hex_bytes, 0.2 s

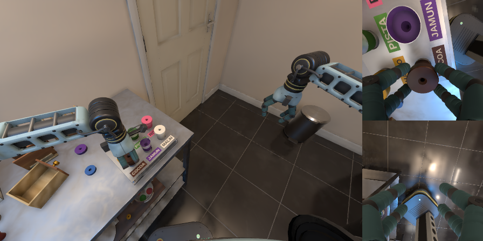R 385 444 406, 1 100 0, 85 0 -52, 48, tips 19 -32 131, 19 32 132, -19 32 131, -19 -32 131. L -188 479 233, -2 100 1, 55 2 -84, 34, tips 20 25 129, 19 -26 130, -19 -25 130, -19 25 130. Base. Head -8 50. Camera 1419, 0 77 64, 100 0 0

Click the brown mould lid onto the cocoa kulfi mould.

8008008008008008009108008008008008008008008008008008008007C57BE6EF8007FB7E48A27FA83680D8007C580E8007CB80780083F80D800800800800800
